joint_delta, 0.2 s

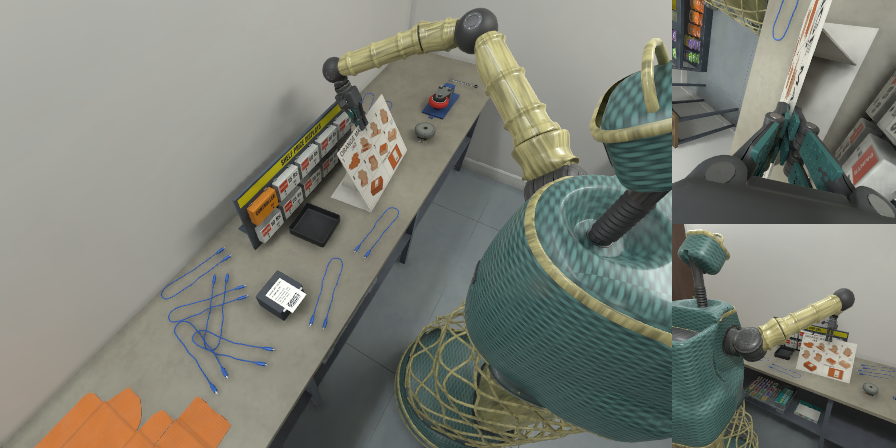R joints 125 46 27 75 -50 -94 -80, 721 -555 1056, -50 3 -87, 87 -6 -50, 3. Torso joints 710. Base. Camera 333 500 1912, 27 -53 -81, -91 -40 -4

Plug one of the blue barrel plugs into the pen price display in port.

R510502497506499496503497
